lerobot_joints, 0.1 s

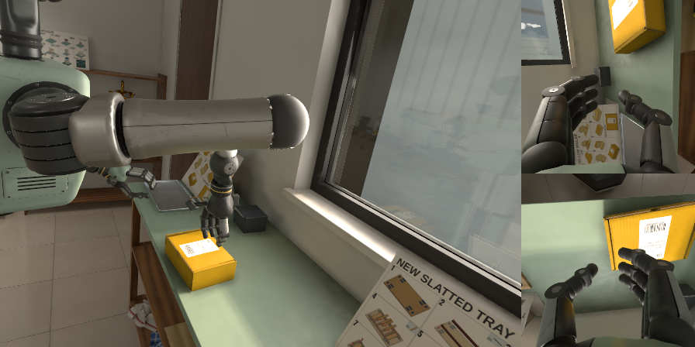R joints 102 31 -112 114 -67 0 91, 475 -113 186, 6 6 -100, 15 99 7, 30, tips 0 -25 145, 23 24 147, 0 23 147, -23 24 147. L joints -21 95 -44 136 34 -7 54, 421 260 194, 77 -49 -42, -35 22 -91, 30, tips 0 25 145, 23 -22 146, 0 -23 147, -23 -23 146. Torso joints 835. Base. Camera -20 -787 669, 65 69 -31, 75 -64 15
{"right_j1.pos": 102.4, "right_j2.pos": 31.0, "right_j3.pos": -112.5, "right_j4.pos": 114.3, "right_j5.pos": -67.3, "right_j6.pos": 0.2, "right_j7.pos": 90.8, "right_grip.pos": 24, "right_thumb_x.pos": 0.0, "right_thumb_y.pos": -24.7, "right_thumb_z.pos": 145.0, "right_index_x.pos": 23.0, "right_index_y.pos": 23.6, "right_index_z.pos": 147.0, "right_middle_x.pos": 0.0, "right_middle_y.pos": 22.8, "right_middle_z.pos": 146.5, "right_ring_x.pos": -23.0, "right_ring_y.pos": 23.6, "right_ring_z.pos": 146.9, "left_j1.pos": -21.3, "left_j2.pos": 95.1, "left_j3.pos": -43.7, "left_j4.pos": 135.6, "left_j5.pos": 34.0, "left_j6.pos": -7.5, "left_j7.pos": 53.5, "left_grip.pos": 24, "left_thumb_x.pos": 0.0, "left_thumb_y.pos": 24.9, "left_thumb_z.pos": 144.7, "left_index_x.pos": 23.0, "left_index_y.pos": -22.4, "left_index_z.pos": 146.2, "left_middle_x.pos": 0.0, "left_middle_y.pos": -23.3, "left_middle_z.pos": 147.2, "left_ring_x.pos": -23.0, "left_ring_y.pos": -23.0, "left_ring_z.pos": 146.3, "t1.pos": 835.0, "forward.pos": 0.0, "left.pos": 0.0, "turn_left.pos": 0.0}

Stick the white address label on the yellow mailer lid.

{"right_j1.pos": 107.2, "right_j2.pos": 39.8, "right_j3.pos": -115.6, "right_j4.pos": 119.4, "right_j5.pos": -66.5, "right_j6.pos": 0.9, "right_j7.pos": 78.9, "right_grip.pos": 23, "right_thumb_x.pos": 0.0, "right_thumb_y.pos": -23.9, "right_thumb_z.pos": 145.0, "right_index_x.pos": 23.0, "right_index_y.pos": 24.0, "right_index_z.pos": 146.9, "right_middle_x.pos": 0.0, "right_middle_y.pos": 22.9, "right_middle_z.pos": 146.5, "right_ring_x.pos": -23.0, "right_ring_y.pos": 23.4, "right_ring_z.pos": 147.0, "left_j1.pos": -21.3, "left_j2.pos": 95.5, "left_j3.pos": -43.8, "left_j4.pos": 135.9, "left_j5.pos": 34.2, "left_j6.pos": -7.7, "left_j7.pos": 53.7, "left_grip.pos": 24, "left_thumb_x.pos": 0.0, "left_thumb_y.pos": 25.3, "left_thumb_z.pos": 144.7, "left_index_x.pos": 23.0, "left_index_y.pos": -22.3, "left_index_z.pos": 146.2, "left_middle_x.pos": 0.0, "left_middle_y.pos": -23.2, "left_middle_z.pos": 147.2, "left_ring_x.pos": -23.0, "left_ring_y.pos": -22.3, "left_ring_z.pos": 146.5, "t1.pos": 833.0, "forward.pos": 0.0, "left.pos": 0.1, "turn_left.pos": 0.0}
